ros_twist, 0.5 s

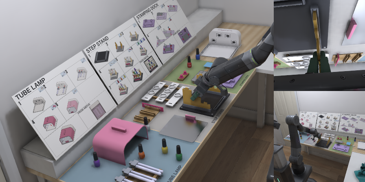R 547 -98 70, 60 -7 -80, 11 99 0, 4. Base. Camera -8 1401 1063, 43 -75 -50, -89 -43 -12

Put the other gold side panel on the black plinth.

twist: {linear: {x: 0.000, y: 0.000, z: -0.013}, angular: {x: 0.00, y: 0.00, z: 0.00}}
gripper: {position: 0.020}
cmd_vel: {linear: {x: 0.000, y: 0.000}, angular: {z: 0.000}}
